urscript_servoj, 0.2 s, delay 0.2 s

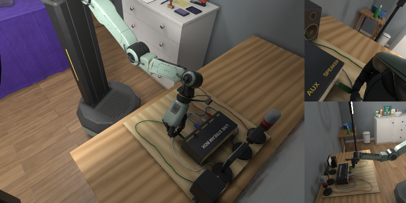R joints 17 54 50 -38 -95 89, 758 -337 800, 17 -6 -98, -33 -94 0, 0, tips 22 44 129, 25 62 131, 8 54 76, -13 52 67. Torso joints 464. Camera 868 -797 1577, -30 57 -77, 88 47 1
servoj([0.2956, 0.9511, 0.8727, -0.6548, -1.6579, 1.5609])
rq_move(255)
set_thumb([0.022, 0.044, 0.129])
set_index([0.025, 0.062, 0.131])
set_middle([0.008, 0.054, 0.076])
set_ring([-0.013, 0.052, 0.067])
set_torso([0.464])

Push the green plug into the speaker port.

servoj([0.2945, 0.9831, 0.7996, -0.6516, -1.6048, 1.6032])
set_thumb([0.024, 0.052, 0.125])
set_index([0.027, 0.055, 0.127])
set_middle([0.008, 0.055, 0.076])
